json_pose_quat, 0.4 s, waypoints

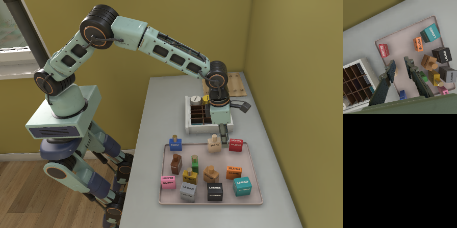R 660 -140 947, 14 -2 -99, -13 -99 0, 30. Base. Camera 548 -723 1589, -10 75 -65, 99 4 -10
{"arm": {"position": [0.660, -0.140, 0.947], "rotation": [0.004, 0.995, -0.066, 0.071], "gripper": 0.030}, "base": [0.000, 0.000, 0.000]}

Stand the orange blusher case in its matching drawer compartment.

{"arm": {"position": [0.684, -0.225, 0.947], "rotation": [0.007, 0.993, -0.077, 0.089]}}
